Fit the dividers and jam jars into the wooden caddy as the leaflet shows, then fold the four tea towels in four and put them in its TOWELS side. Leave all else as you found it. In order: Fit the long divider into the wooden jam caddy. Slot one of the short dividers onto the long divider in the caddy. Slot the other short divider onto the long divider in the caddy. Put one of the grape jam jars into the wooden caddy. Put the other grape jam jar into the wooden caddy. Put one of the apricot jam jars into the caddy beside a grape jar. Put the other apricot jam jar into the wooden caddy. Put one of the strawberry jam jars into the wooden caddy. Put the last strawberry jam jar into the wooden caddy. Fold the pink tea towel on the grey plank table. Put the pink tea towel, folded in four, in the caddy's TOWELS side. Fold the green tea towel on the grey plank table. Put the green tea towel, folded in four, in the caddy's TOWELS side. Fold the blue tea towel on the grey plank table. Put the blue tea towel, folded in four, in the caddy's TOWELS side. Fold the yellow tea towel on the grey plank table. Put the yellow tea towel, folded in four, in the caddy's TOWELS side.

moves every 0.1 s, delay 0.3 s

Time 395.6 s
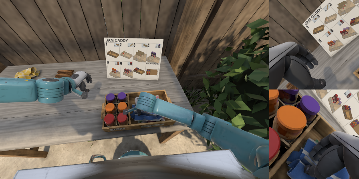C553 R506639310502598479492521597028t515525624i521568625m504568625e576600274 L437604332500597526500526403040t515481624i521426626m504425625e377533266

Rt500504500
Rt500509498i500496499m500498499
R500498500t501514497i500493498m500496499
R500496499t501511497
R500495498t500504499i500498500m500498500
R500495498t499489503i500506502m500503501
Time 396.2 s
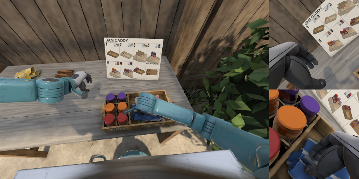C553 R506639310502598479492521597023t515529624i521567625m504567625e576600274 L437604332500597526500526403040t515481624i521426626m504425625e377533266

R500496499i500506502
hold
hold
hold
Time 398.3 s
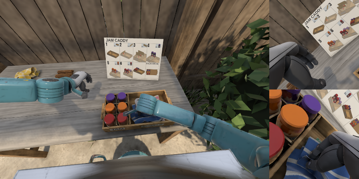C553 R506639308502598479492521597001t515537626i522553626m504554626e577601273 L437604332500597526500526403040t515481624i521426626m504425625e377533266

R500500499t504538483i497478489m501491493
R500499498499500500500t505540481i497476488m501489494
R500497495497500500500i496477488m501488493
R500495493496500500500
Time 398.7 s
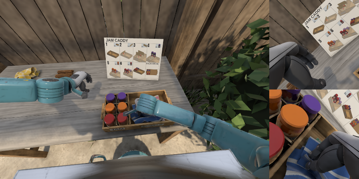C553 R506639308502598479492521597000t515537626i522551626m504551626e577601273 L437604332500597526500526403040t515481624i521426626m504425625e377533266

R501495490495500500500
R501497487494500499500m503491495
R501499486493500499500
R501501487494500499500t504537481
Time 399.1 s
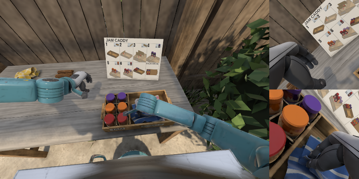C553 R506637306502597476492524597000t515540625i522552626m502548624e576601273 L437604332500597526500526403040t515481624i521426626m504425625e377533266

R501502490495500500500
R500502493497500500500
R500501496498500500500
hold
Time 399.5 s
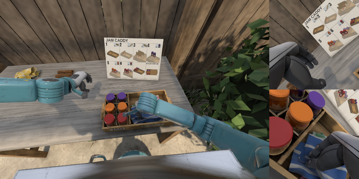C553 R507637300503595467492533594000t517540625i522552626m507550625e576602272 L437604332500597526500526403040t515481624i521426626m504425625e377533266

hold
hold
Rt502534483i496477489m498491495
Rt500519491i498489495m497498497
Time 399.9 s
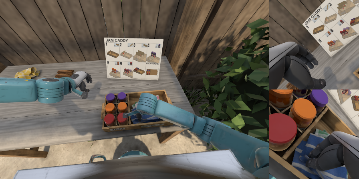C553 R507637298503593464492536593000t517540625i522552626m507550625e576602272 L437604332500597526500526403040t515481624i521426626m504425625e377533266

Rt499500498i498504499m497508500
Rt498491499i499513500m499513500
Rt499490500i498512500m499513502
Rt499490500i499508499m499509501
Rt500496500i500501499m499502500
hold
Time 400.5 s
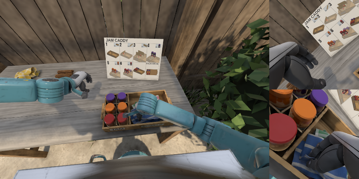C553 R507637298503593464492536593002t516539624i521556626m505556624e576602272 L437604332500597526500526403040t515481624i521426626m504425625e377533266

Rt500501500
Ri500499500m500499500
hold
hold
R501498499
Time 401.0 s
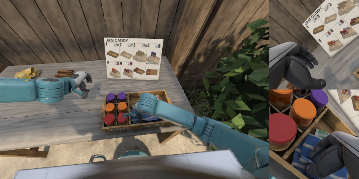C553 R507637298503593464492536593016t515531624i521563625m504563625e576602272 L437604332500597526500526403040t515481624i521426626m504425625e377533266

R501492498
R502486499
R504479501501500500500
R509474505502500500500
R515472510504500500500e511489511
R520475515506500500500
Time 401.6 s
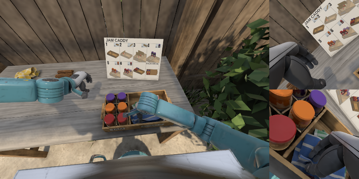C553 R507634297503593464492536593016t515531624i521562625m504562625e576602272 L437604332500597526500526403040t515481624i521426626m504425625e377533266

R525480519508500501500
R527485521508500501500
R528486523508500500500
R529487523508500500500
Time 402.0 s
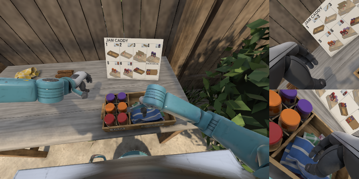C553 R513624302502595470492530595016t515531624i521562625m504562625e580598276 L437604332500597526500526403040t515481624i521426626m504425625e377533266

R529487522509500501500
R529488522509500501500
R529487522508500500500
R527488521508500500500
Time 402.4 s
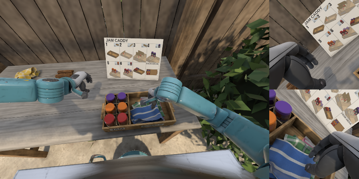C553 R525618311502598481492519598016t515531624i521562625m504562625e591593276 L437605332500597526500526403040t515481624i521426626m504425625e377533266

R523489519507500501500
R519492515506500501500
R514494511504500500500
R508497506502500500500
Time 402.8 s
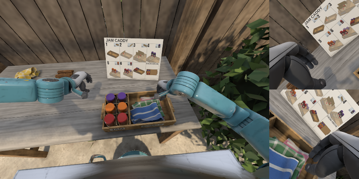C553 R536612321501600493492507599016t515531624i521562625m504562625e602588273 L437604332500597526500526403040t515481624i521426626m504425625e377533266

R503498503501500500500
hold
hold
hold
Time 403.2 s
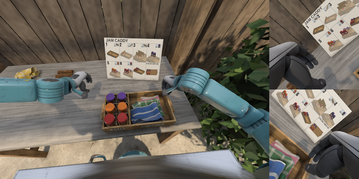C553 R542610326500600499492501600016t515531624i521562625m504562625e607585271 L437604332500597526500526403040t515481624i521426626m504425625e377533266

B500502500
B500506500
B500512500
B501519500
B501526500
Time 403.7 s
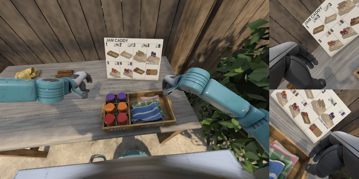C553 R543610326500600500492500600016t515531624i521562625m504562625e607584270 L437604332500597526500526403040t515481624i521426626m504425625e377533266

B501533500
B501539500
B501544500
B501549500
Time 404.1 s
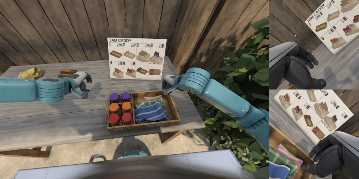C553 R543610326500600500492500600016t515531624i521562625m504562625e607584270 L437604332500597526500526403040t515481624i521426626m504425625e377533266

R500500500 B501554500
B501559500
B501563500
B502566500
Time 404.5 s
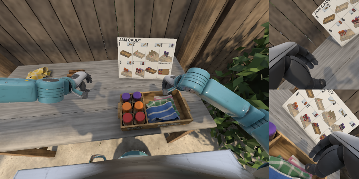C553 R543610326500600500492500600016t515531624i521562625m504562625e607584270 L437604332500597526500526403040t515481624i521426626m504425625e377533266

B502568500
B502570500
B502571500
B502572500
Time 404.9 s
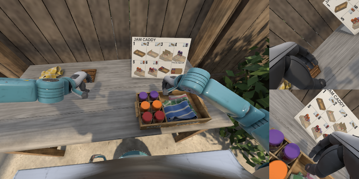C553 R543610326500600500492500600016t515531624i521562625m504562625e607584270 L437604332500597526500526403040t515481624i521426626m504425625e377533266

B501572499
B501572499
B502571500
B502569500
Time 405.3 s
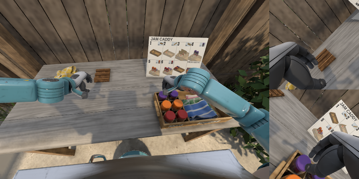C553 R543610326500600500492500600016t515531624i521562625m504562625e608584270 L437604332500597526500526403040t515481624i521426626m504425625e377533266

B502566500
B501563500
B501559500
B501555500
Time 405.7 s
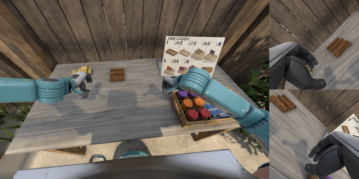C553 R543610326500600500492500600016t515531624i521562625m504562625e608584270 L437605332500597526500526403040t515481624i521426626m504425625e378533266

B501550500
B501545500
B501539500
B501533500
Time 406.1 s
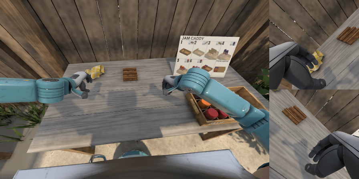C553 R543609326500600500492500600016t515531624i521562625m504562625e608584270 L437604332500597526500526403040t515481624i521426626m504425625e378533266

B501527500
B501520500
B500514500
B500507500
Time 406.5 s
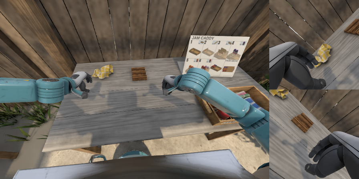C553 R543609326500600500492500600016t515531624i521562625m504562625e608584270 L437605332500597526500526403040t515481624i521426626m504425625e378533266

hold
hold
hold
hold
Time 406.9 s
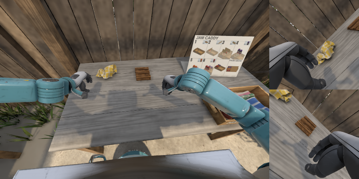C553 R543609326500600500492500600016t515531624i521562625m504562625e608584270 L437605332500597526500526403040t515481624i521426626m504425625e378533266

L500500501
L501502506501500500500t500506500i500494500m500494500e501506502
L503504513t500510500i500490500m500490500e504511506
L503507522502500500500
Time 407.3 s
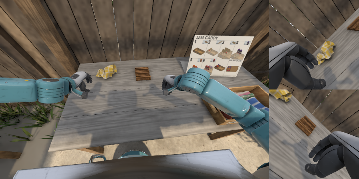C553 R543610326500600500492500600016t515531624i521562625m504562625e608584270 L437604332500597526500526403040t515481624i521426626m504425625e377533266

L505509529503500500500
L506512536504500500500
L508513541505500500500e519509523
L508514543505500500500e522511524
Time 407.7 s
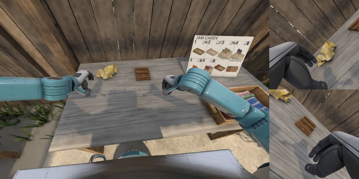C553 R543610326500600500492500600016t515531624i521562625m504562625e608584270 L438606337500596527500527404056t515488624i521418626m504417625e379536269

L508514543505500500500e523513522
L507514543505500500500e524515520
L507513543505500500500e526516520
L507514543505500500500e528518519
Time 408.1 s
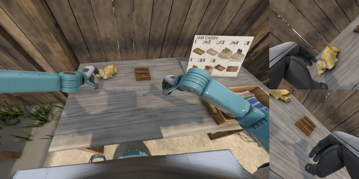C553 R543610326500600500492500600016t515531624i521562625m504562625e608584270 L441611353500594533500533406059t515490624i521416626m504416625e387540278

L508515543505500500500e530519518
L507516542505500500500
L505519539504500500500
L502526532
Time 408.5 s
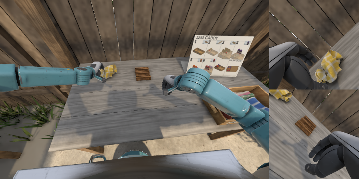C553 R543610326500600500492500600016t515531624i521562625m504562625e608584270 L444617371500592539500539408059t515490624i521416626m504416625e398546287

L500534525
L499536518501500500500
L499532513
L499524508
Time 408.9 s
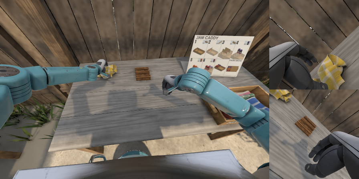C553 R543609326500600500492500600016t515531624i521562625m504562625e607584270 L446625387500590543500543410060t515490624i521416626m504416625e411556292

L499516505
L499509502
hold
hold
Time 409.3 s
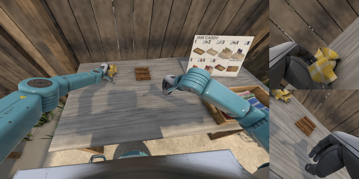C553 R543609326500600500492500600016t515531624i521562625m504562625e607584270 L446638393500590543500543410060t515490624i521416626m504416625e425569292

hold
hold
Lt500496500i500502500m500503500
Lt500493500i500504500m500505500
Li500505500
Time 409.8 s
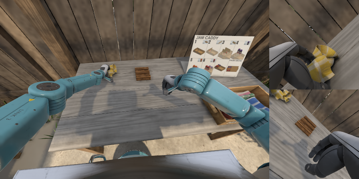C553 R543609326500600500492500600016t515531624i521562625m504562625e608584270 L446640394500590544500544410060t515490624i521416626m504416625e428571291

Lt500495500i500505500m500505500
Lt500496500i500505500m500505500
Li500505500m500505500
Lt500497500i500506500m500505500
Lt500496500i500506500m500505500
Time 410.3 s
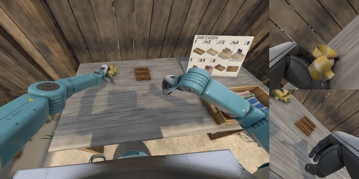C553 R543609326500600500492500600016t515531624i521562625m504562625e608584270 L446640394500590544500544410048t515484624i521421626m504421625e428571291

Li500506500m500505500
Lt500496500i500506500m500505500
Lt500496500i500506500m500505500
Lt500496500i500506500m500505500
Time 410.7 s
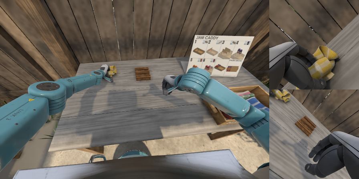C553 R543609326500600500492500600016t515531624i521562625m504562625e608584270 L446640394500590544500544410038t515481624i521427626m504427625e428571291

Lt500496500i500506500m500505500
Lt500496500i500506500m500505500
Lt500495500i500507500m500505500
Lt500495500i500507500m500505500
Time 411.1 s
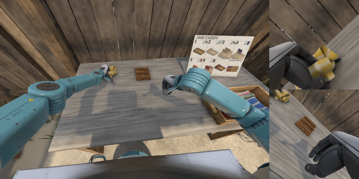C553 R543609326500600500492500600016t515531624i521562625m504562625e608584270 L446640394500590544500544410027t515476624i521435626m504433625e428571291

Lt500495500i500507500m500505500
Lt500495500i500507499m500505500
Lt500495500i500507499m500505500
Lt499495500i500507499m500505500
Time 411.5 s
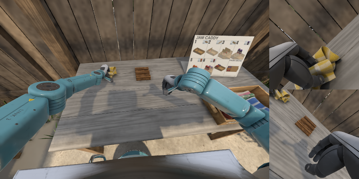C553 R543609326500600500492500600016t515531624i521562625m504562625e608584270 L446640394500590544500544410016t516471624i521442626m504439625e428571291

Lt499495500m500505500
Lt500494500i500504499m500506500
Lt500493499m500506499
Lt500495499m500506499
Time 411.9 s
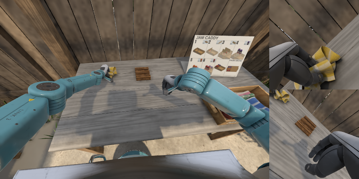C553 R543609326500600500492500600016t515531624i521562625m504562625e608584270 L446640394500590544500544410004t515466625i521449626m504444626e428571291

Lt501489497i499507497m500503498
Lt502477491i497515493m501506496
Lt504466484i496522489m501510494
Lt504464482i495524487m501511493
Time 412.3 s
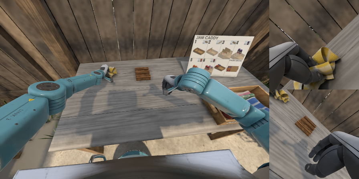C553 R543609326500600500492500600016t515531624i521562625m504562625e608584270 L446640394500590544500544410000t515465625i522450625m504450626e428571291

Li494523488m500511494
hold
Li496524487
hold
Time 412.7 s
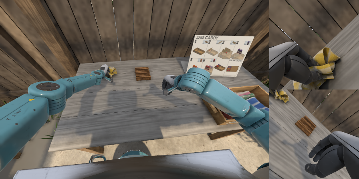C553 R543609326500600500492500600016t515531624i521562625m504562625e608584270 L446640394500590544500544410000t515463625i522451625m506451625e428571291

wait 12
L501500500
hold
hold
hold
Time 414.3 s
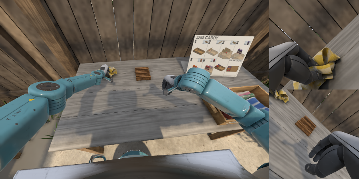C553 R543609326500600500492500600016t515531624i521562625m504562625e608584270 L446640394500590544500544410000t514463625i521451625m503451625e428571291

Rt500493500i500506500m500507500 L500494499
Rt500488500i500512500m500512500 L500487498e485485503
L500478496e478476504
L501471494e474472504
L501464492e472468502
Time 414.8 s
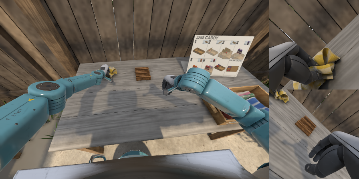C553 R543609326500600500492500600018t515530624i521563625m504563625e607584270 L446640394500590544500544410000t514463625i521451625m503451625e427571292

L500460492e474466501
L500458491e476465499
L502459490e479465497
R499500500500501503500 L503459488
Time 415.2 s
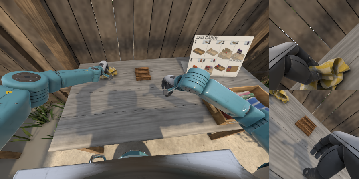C553 R543610326500600500492500600039t515520624i521574625m504574625e608584270 L447628392500590544500544410000t514463625i521451625m503451625e417560293

R498500500501501506500 L504459486499499500500
R497500500501502510500 L505460484498499500500
R495500500502503513500 L506460484e489468494
R493501500502503516500 L506461483498500500500e490468493
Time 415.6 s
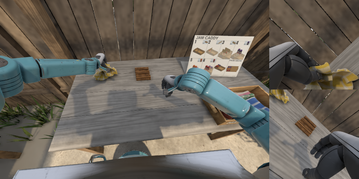C553 R543610326498600500492500600040t515520624i521574625m504574625e608585270 L447611387500590544500544410000t514463625i521451625m503451625e408546292

R493501500502503518500 L506461483e492471493
R493501500502504520500 L506461483498499500500e492472491
R492501500502504520500 L507460483e494471492
R493502500502504520500 L506461483498499500500e495472490
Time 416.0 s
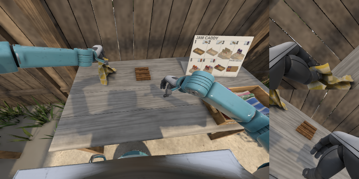C553 R540610326481598502496497600040t515520624i521574625m504574625e611586264 L449594381500591542501542409000t514463625i521451625m503451625e402533290

R493502500502504520500 L506462483e495474489
R492503500502504520500 L506461483498499500500e497474489
R492503500502504519500 L506461483e499474489
R492502500503504519500 L506460483498499500500
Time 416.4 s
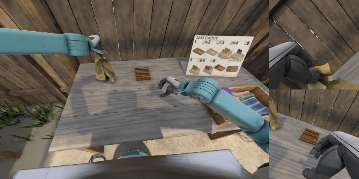C553 R536610326455589507502494600040t515520624i521574625m504574625e614587255 L452578373499591540502540409000t514463625i521451625m503451625e399522286

R492503500503504519500 L507461482
R491504500502504520500 L510463481498499500500
R491503500502504520500 L513466480497499500500
R491503500502504520500 L516467479496499500500e509476491
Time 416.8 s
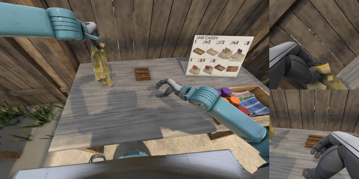C553 R531610326432573512510492599040t515520624i521574625m504574625e614591246 L454562366499592538503538408000t514463625i521451625m503451625e398511281

R491503500502504519500 L517467478496499500500
R491504499502504519500 L517467477496498500500
R490504499502504519500 L517468477496498500500
R490504500502504520500 L517468478496498500500
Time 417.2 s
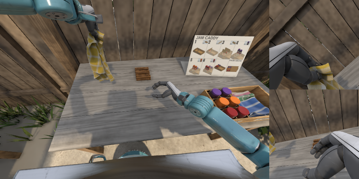C553 R527611327415550518518493598040t515520624i521574625m504574625e609596237 L459547357499594535504535406000t514463625i521451625m503451625e400502277

R490503500502504520500 L517468478497499500500e513480491
R491503500502503517500 L515471480497499500500e512482491
R492503500502503514500 L513476483497499500500e511485493
R494502500501502510500 L509483488e508490495
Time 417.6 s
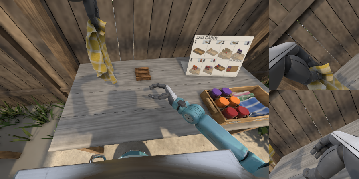C553 R523611327406524525524496597040t515520624i521574625m504574625e602601232 L466534348498595530507530405000t514463625i521451625m503451625e404494274

R496502500501501507500 L506489492499499500500
L503494496
hold
hold
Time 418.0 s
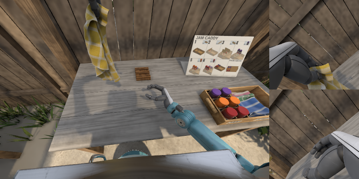C553 R519611327404503529529499596040t515520624i521574625m504574625e597604230 L472524340498596526508527404000t514463625i521451625m503451625e409488270

hold
hold
hold
hold
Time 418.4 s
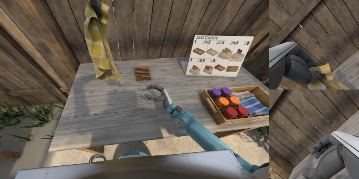C553 R519612327404500529529500596040t515520624i521574625m504574625e597605231 L472522339497596526509526404000t514463625i521451625m503451625e410487270

R501500500500500501500
hold
hold
hold
